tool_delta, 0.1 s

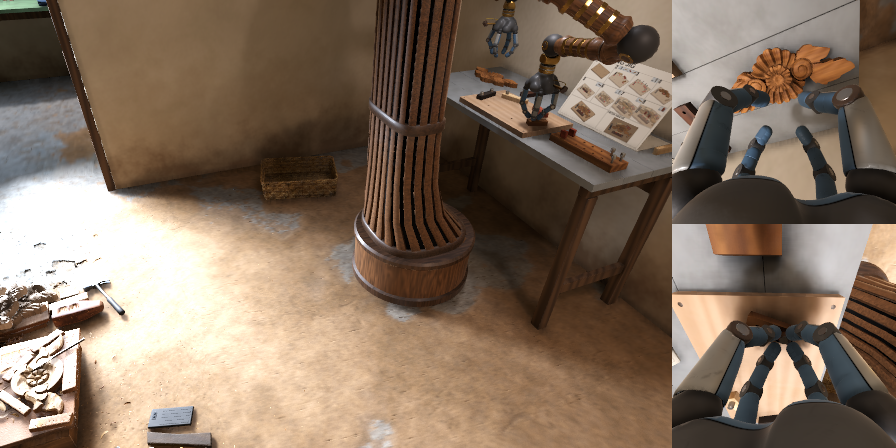R 839 741 1837, 0 100 0, -93 0 37, 19, tips 0 -19 179, 18 -1 179, 0 19 179, -20 0 179. L 875 666 2508, 0 100 0, -74 0 67, 62, tips 0 41 179, 41 0 179, 0 -41 179, -41 0 178. Base. Camera 808, 1 58 81, 100 -1 0

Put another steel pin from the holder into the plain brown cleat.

R506493483500500500516t500493500i508501500m500508500r493500500 L500500499500500500501t500500500i500500500m501500500r500500500 B500500500
